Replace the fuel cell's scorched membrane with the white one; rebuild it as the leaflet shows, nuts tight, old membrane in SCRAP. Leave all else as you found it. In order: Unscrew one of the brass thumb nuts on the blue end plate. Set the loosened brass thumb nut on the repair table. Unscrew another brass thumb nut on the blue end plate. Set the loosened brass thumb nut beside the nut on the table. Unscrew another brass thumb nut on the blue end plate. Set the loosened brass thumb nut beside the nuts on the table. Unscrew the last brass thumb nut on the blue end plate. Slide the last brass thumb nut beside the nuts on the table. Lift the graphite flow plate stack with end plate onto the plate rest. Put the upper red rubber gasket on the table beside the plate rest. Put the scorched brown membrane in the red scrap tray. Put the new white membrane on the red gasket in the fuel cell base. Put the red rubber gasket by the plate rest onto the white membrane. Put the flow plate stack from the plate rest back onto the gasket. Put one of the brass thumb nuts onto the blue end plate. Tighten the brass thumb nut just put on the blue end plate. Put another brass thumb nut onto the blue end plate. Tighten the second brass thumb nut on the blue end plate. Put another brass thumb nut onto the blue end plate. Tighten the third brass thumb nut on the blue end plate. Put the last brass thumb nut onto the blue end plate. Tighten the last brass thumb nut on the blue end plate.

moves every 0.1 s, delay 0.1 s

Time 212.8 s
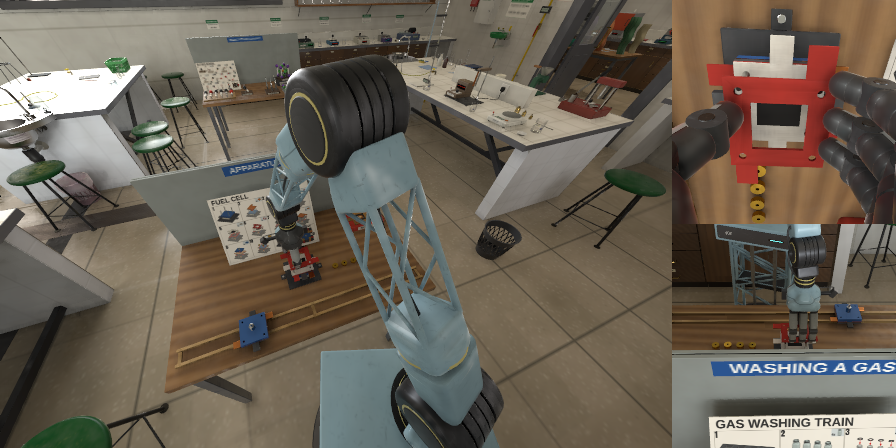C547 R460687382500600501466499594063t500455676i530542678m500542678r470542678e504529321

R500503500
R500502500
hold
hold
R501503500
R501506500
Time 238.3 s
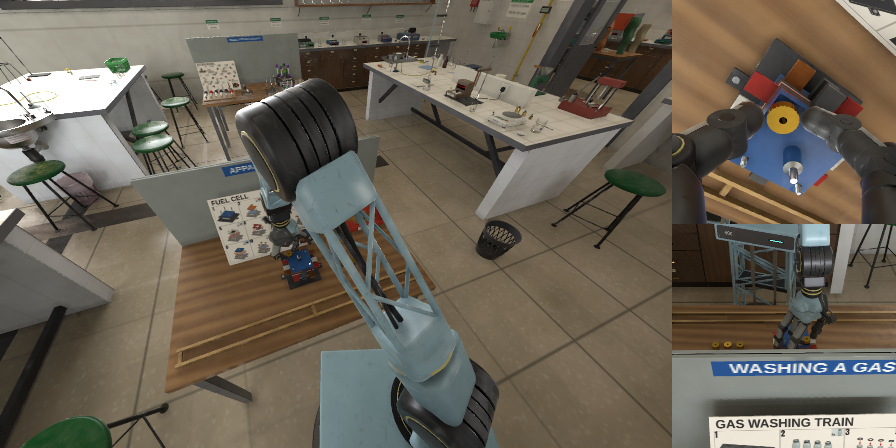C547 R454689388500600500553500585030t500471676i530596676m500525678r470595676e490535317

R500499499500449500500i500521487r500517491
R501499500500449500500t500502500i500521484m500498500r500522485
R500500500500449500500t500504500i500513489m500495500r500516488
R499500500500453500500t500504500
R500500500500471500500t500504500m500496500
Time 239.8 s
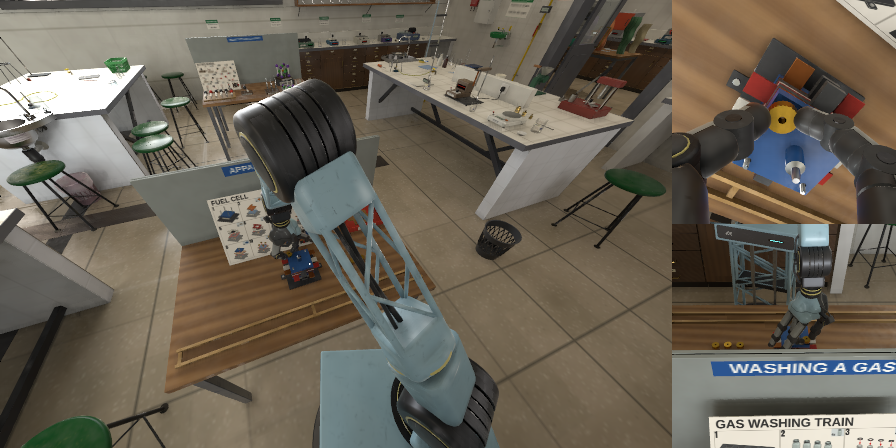C547 R454689388499600500572501569017t500478674i530609669m500518677r470608670e489535317

R500500500500551500500t500499500i500505497m500499500r500505496
R500500500500539499500m500500499
R500500500500518499500t500499500m500500499
R501500500500492500500t500499500m500500499r500502499
R501500500500468500500t500498500
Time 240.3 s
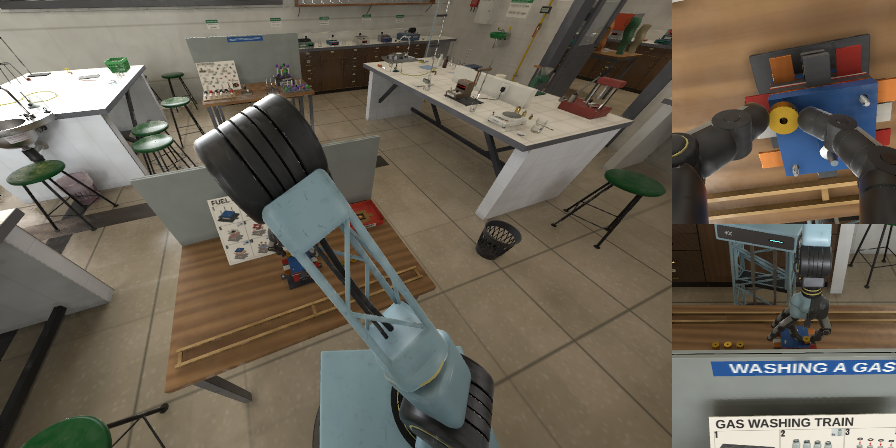C547 R454689388500600500599500514022t500476675i530612667m500521677r470612667e481538311

R500500500500453500500t500497500m500501500
R499500499500448500500
R500499500500448500500
R500499500501449500500t500501500
R500500500500449500500t500501500i500503498m500502500r500503498
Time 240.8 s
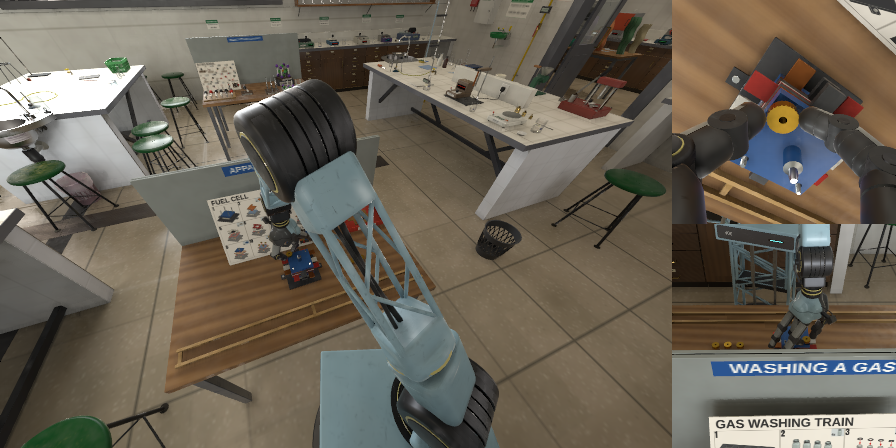C547 R454689388500600500553500585025t500473675i530613666m500522677r470613667e489535317

R500500499500449500500t500500501i500507495m500503501r500507494
R500499500500449500500i500512491m500502501r500512490
R500499500500449500500t500503501
R500500500500453500500m500501500
R500500500500471500500t500504500r500502498
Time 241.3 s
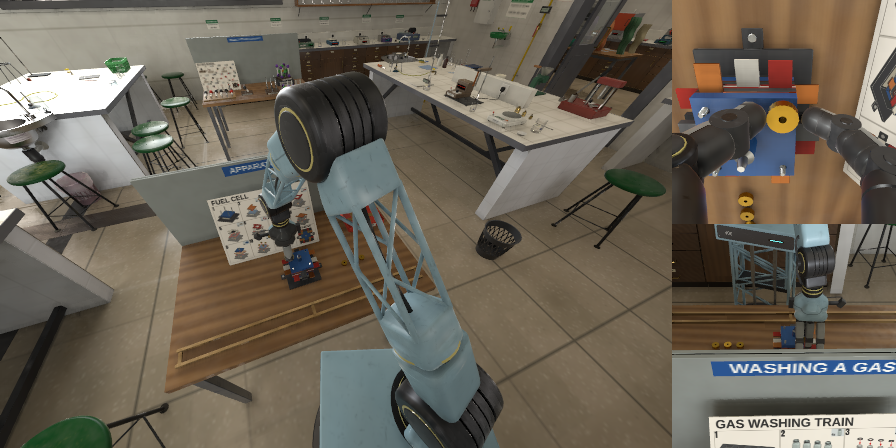C547 R453689388500600501470500595028t500474676i530623659m500525678r470623659e500534325

R500500500500494500500t500506498i500499500m500490497r500499501
R500500501500521500500t500519492i500496504m500469487r500494505
R501500501499541501500t500532484i500493506m500453474r500493506
R501499500499550501500t500534482i500492506m500453471r500493506
R501499500500552500500t500533483i500492506m500455473r500492506
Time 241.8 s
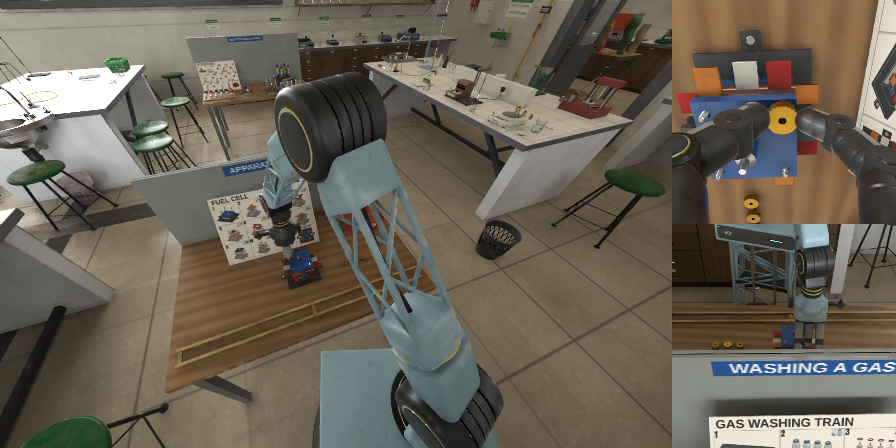C547 R453689388499600500483500599018t500477675i530620661m500519676r470619661e500534325

R501499500500552500500t500531485i500492506m500456474r500492506
R501500500500552500500t500530486i500492505m500458476r500492506
R501500500500551500500t500529486i500492505r500492505
R501500500500551499500t500527488i500493505m500460478r500492505
R501500500500551500500t500514495i500500501m500479492r500499501e477506482
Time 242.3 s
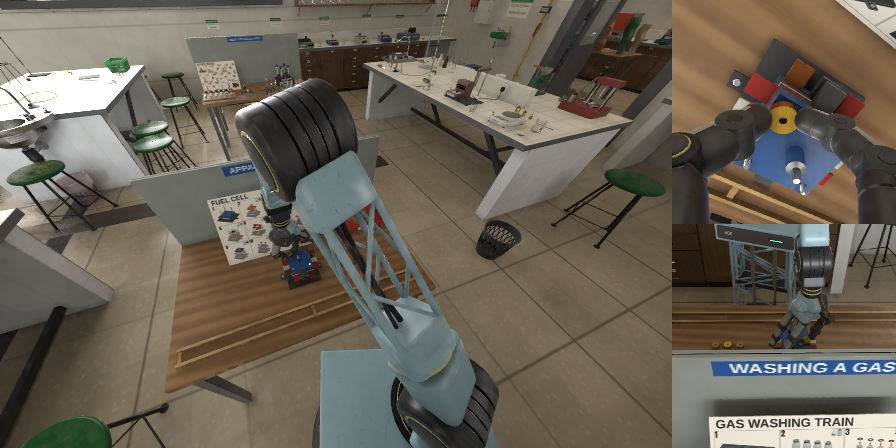C547 R454689388499600500572500570017t500479674i530607670m500519676r470608670e490535317

R501500500500551500500t500499500i500505497m500499500r500505497
R501500500500539500500m500501500
R500500500500518499500
R500500500500492499500t500500499m500500499
R500500500500468500500t500499500m500500499
